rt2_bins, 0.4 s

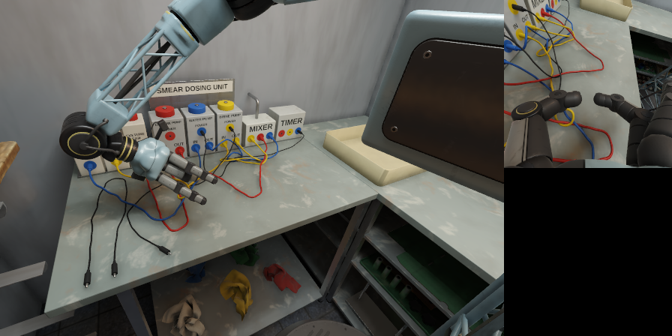R 637 120 919, -19 -79 -58, -98 14 13, 18, tips 0 -22 158, 30 125 157, 0 19 160, -30 125 157. Camera 119 391 1332, 59 -58 -56, -67 -74 7

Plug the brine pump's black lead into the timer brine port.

0 103 196 112 147 125 16 224 128 128 128 128 128 128 128 128 128 128 128 128
